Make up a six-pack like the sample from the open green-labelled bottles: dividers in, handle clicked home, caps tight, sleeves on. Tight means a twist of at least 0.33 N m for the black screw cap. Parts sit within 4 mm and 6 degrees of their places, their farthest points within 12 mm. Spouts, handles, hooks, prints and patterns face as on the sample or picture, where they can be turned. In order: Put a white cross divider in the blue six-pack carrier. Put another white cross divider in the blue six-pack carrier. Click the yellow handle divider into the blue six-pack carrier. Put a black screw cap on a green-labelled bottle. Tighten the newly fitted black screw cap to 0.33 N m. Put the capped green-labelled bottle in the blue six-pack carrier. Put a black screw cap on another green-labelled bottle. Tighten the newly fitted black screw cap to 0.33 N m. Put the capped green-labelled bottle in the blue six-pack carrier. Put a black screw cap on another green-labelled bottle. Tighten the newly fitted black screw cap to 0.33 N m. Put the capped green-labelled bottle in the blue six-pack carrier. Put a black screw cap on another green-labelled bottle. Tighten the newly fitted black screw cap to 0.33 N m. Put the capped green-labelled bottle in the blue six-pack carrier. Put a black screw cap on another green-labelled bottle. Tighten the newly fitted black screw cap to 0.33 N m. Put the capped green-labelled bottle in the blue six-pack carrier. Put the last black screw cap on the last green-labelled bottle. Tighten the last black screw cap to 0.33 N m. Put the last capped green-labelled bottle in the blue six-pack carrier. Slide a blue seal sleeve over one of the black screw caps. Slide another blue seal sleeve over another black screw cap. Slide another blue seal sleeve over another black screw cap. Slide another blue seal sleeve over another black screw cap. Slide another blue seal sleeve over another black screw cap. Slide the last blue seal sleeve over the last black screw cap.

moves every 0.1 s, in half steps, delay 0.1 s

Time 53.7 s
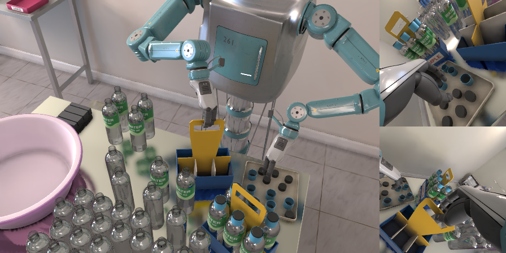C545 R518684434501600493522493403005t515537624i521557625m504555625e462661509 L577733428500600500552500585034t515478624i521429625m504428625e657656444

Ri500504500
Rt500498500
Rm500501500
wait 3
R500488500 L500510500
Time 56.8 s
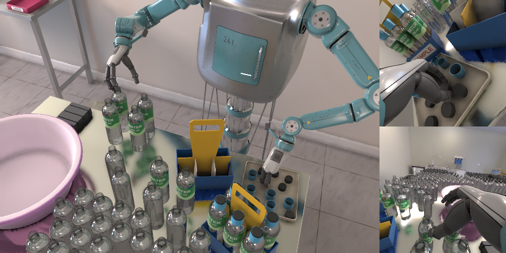C545 R445686484536575445430483431076t515501624i521592625m504592625e460678595 L577749428500600500552500585020t515472624i522437625m504436626e654664445

R450564570492530479500
R458570573490530479500
R463572573490530479500
R469570571492530479500
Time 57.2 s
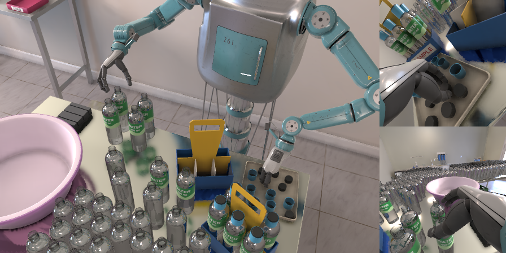C545 R435700498534565432414491449076t515501624i521592625m504592625e477682606 L577749428500600500552500585020t515472624i522437625m504436626e654664445

R473566565493528481500
R479552551494520484500
R487534532496512491500
R493518515499506494500
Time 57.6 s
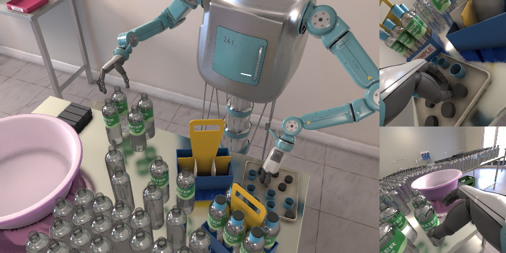C545 R430711509530558424407499463076t515501624i521592625m504592625e486683610 L577749428500600500552500585020t515472624i522437625m504436626e654664445

R497506505
hold
hold
hold
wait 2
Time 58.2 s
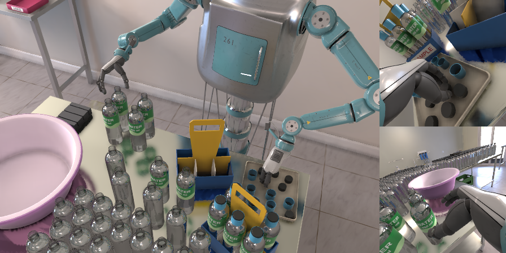C545 R430712510530557424407500464076t515501624i521592625m504592625e486683610 L577749428500600500552500585020t515472624i522437625m504436626e654664445

R501500498
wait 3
R505502489500502500500
R510506478
R514508466
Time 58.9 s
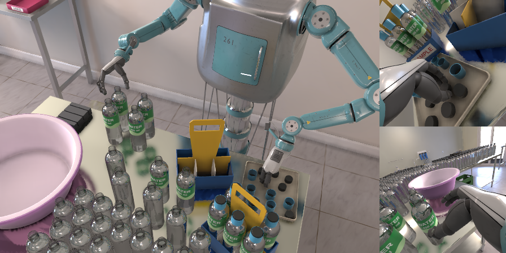C545 R431712507529557423406500465076t515501624i521592625m504592625e487685608 L577749428500600500552500585020t515472624i522437625m504436626e654664445

R517512459
R516512456499500502500
R515512458
R513510465
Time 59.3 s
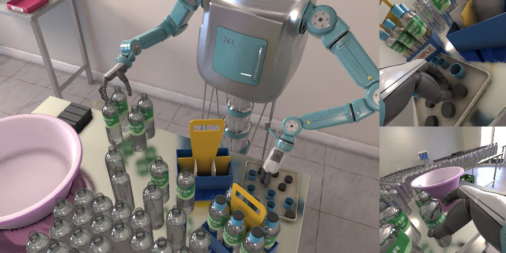C545 R434714499529557423407499465076t515501624i521592625m504592625e488691602 L577749428500600500552500585020t515472624i522437625m504436626e654664445

R510508473t500503500i500496500m500497500
R507504485t500505500i500494500m500495500
Rt500505500i500494500m500495500
R500500500t500505500i500495500m500495500
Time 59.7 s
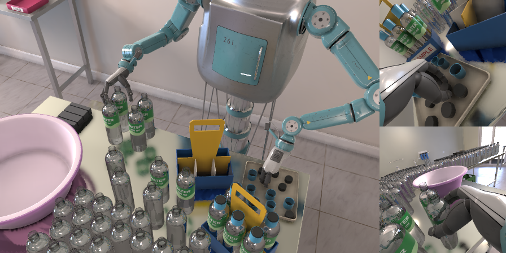C545 R436715495529557423406499465067t515505624i521587625m504588625e489693598 L577749428500600500552500585020t515472624i522437625m504436626e654664445

Rt500502500m500499500
Rt500509500i500493500m500497500 Li499508498m500507497
Rt500502500i500498500m500499500
Rt500508500i500494500m500497500
Rt501513499i500491500m500495500
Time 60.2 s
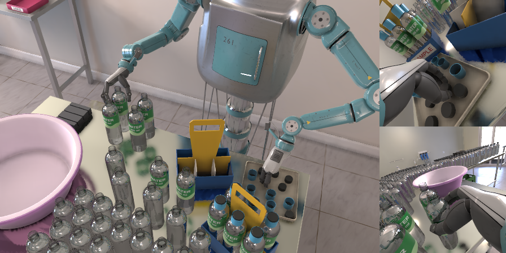C545 R436716495529557423406499465058t515511624i521582625m504585625e489693598 L577749428500600500552500585020t515472624i522437625m504436626e654664445

Rt501520497i499486498m500493499
hold
Rt501521496i499482497m500491499
hold
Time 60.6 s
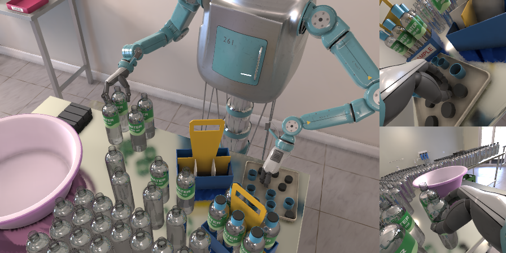C545 R436716495529557423406499465052t515514624i521581625m504582625e489693598 L577749428500600500552500585020t515472624i521437625m504436626e654664445

Rt502521496
Rt502522496
hold
R500492500
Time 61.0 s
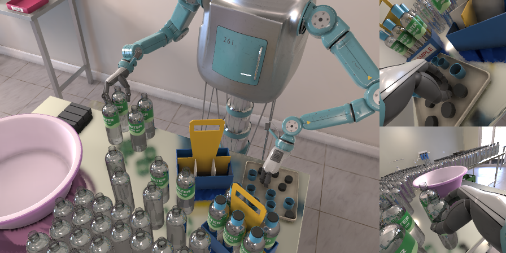C545 R436715495529557423406499465051t515514624i521580625m504581625e489693598 L577749428500600500552500585020t515472624i521437625m504436626e654664445

R502484504 L500498500
R512478510500496500500 L500488500
R528478520500490500500 L499474502502500501500
R548480533500484500500 L492452505e506474490
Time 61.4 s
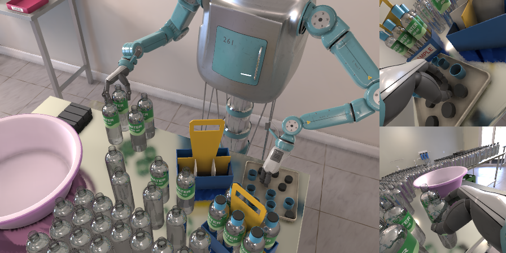C545 R438713496530557424407500463051t514514624i521580625m504581625e489691602 L577747427500600500552500585020t515472624i521437625m504436626e654663445

R561484541500480500500 L484434511504502500500
R574490540500478500500 L464428522512504500500
R581492533500478500500 L447430535519506500500
R587496520498480499500 L436430540517506499500
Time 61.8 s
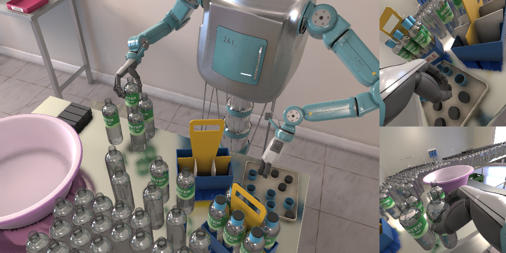C545 R452711505541558429413500450051t514514624i521580625m504581625e492682614 L571734431500600506554495584020t515472624i521437625m504436626e653659441

R588500506498482499500 L433434542514504500500
R591502494500484500500 L430436546510504499500e438510467
R590502486500484500500 L429438548507502500500e426512467
R587502472500486500500 L430438546504502500500e417514471
